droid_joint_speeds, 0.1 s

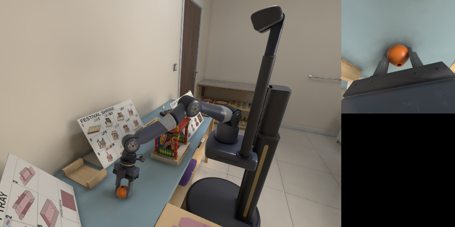R joints -56 75 31 13 57 140, 431 624 20, 0 35 -94, -100 0 0, 51. Torso joints 477. Base. Camera 32 1024 632, 37 -84 -39, -91 -41 3

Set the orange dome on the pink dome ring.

[0.00, -0.02, 0.01, 0.00, 0.01, 0.00, 0.62, 0.000, 0.000, 0.000, 0.00]
